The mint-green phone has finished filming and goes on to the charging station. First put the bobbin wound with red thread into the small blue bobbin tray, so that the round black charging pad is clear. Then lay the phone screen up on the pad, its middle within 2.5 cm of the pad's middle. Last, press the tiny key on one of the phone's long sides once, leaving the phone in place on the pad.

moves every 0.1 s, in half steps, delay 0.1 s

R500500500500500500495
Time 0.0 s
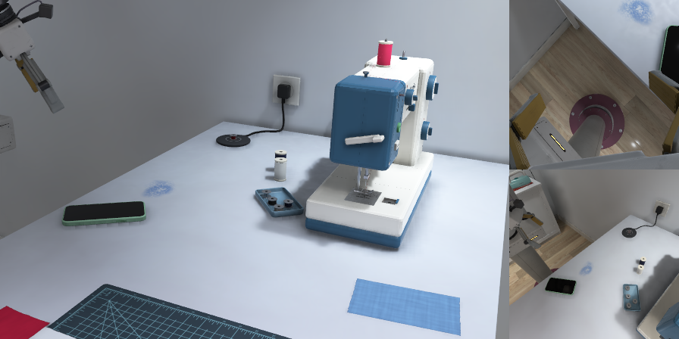C521 R394573545532590528554507416144

R509502511500496500500
R526506525500490503487
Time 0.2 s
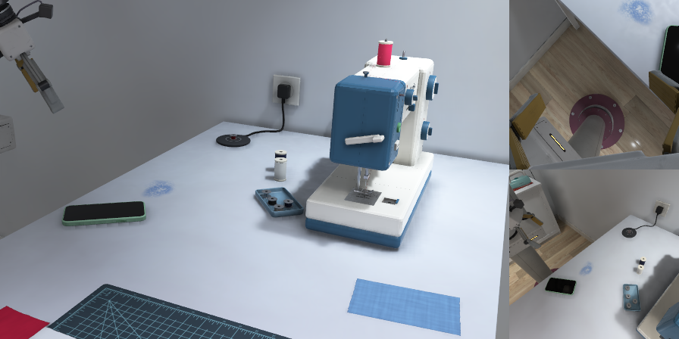C521 R394573545532590528554507416144

R549512544500484503500
R568518559500480503490
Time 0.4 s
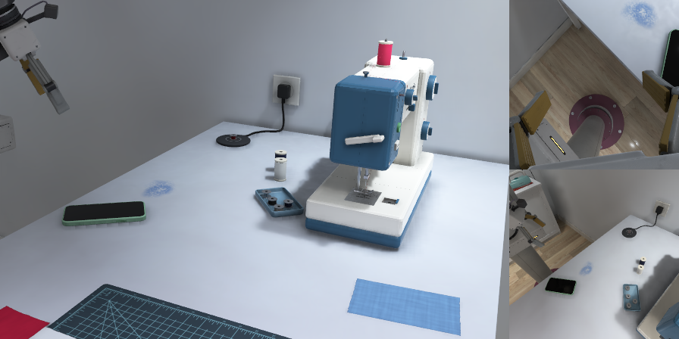C521 R395573547531591528555507417131

R580522572502480501500
R588524579500482500491
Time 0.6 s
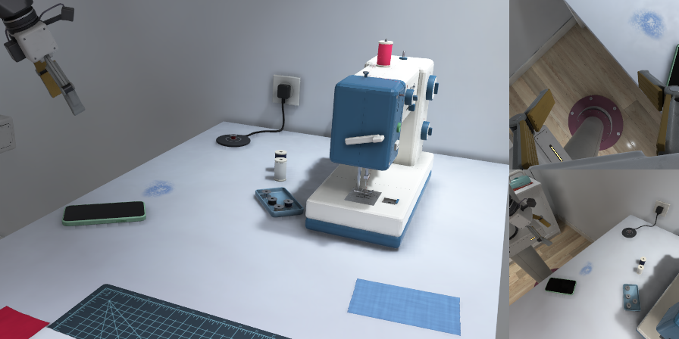C521 R403575553528591530561508421121

R593524583501484498500
R594522587500488497490
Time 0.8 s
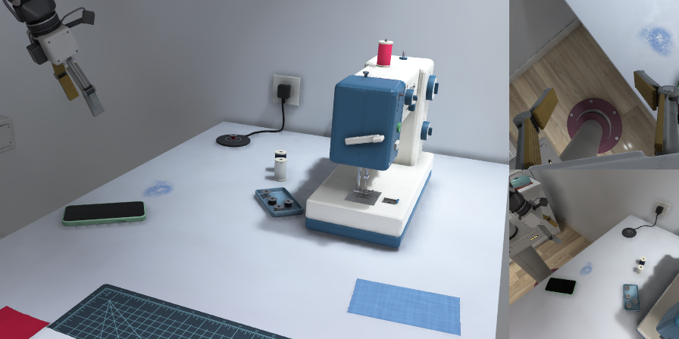C521 R410577560526591532565508425113

R596522588501492496500
R597522587501496496490
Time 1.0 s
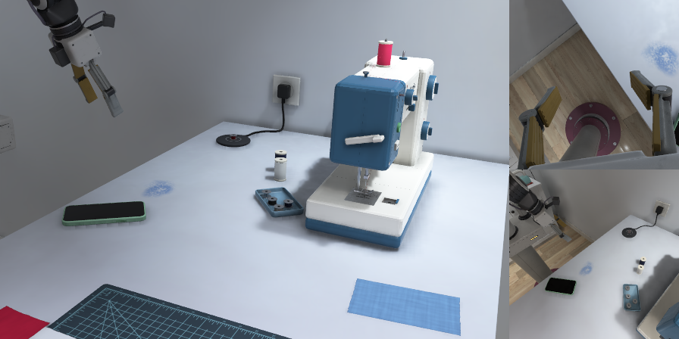C521 R419579567525591532568507427103

R597524584502498494500
R597524587502498491491
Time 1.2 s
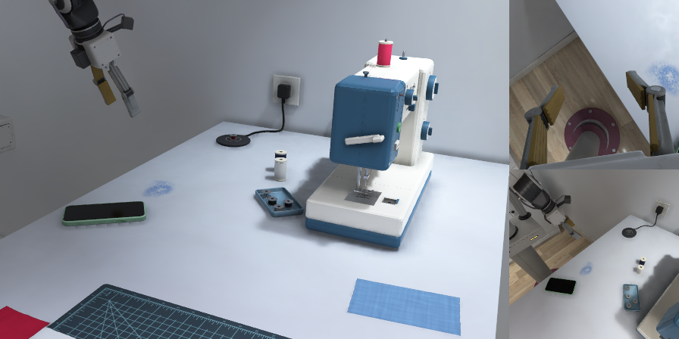C521 R427581575525591533569507428093

R597524587503500490500
R597522587503502490490
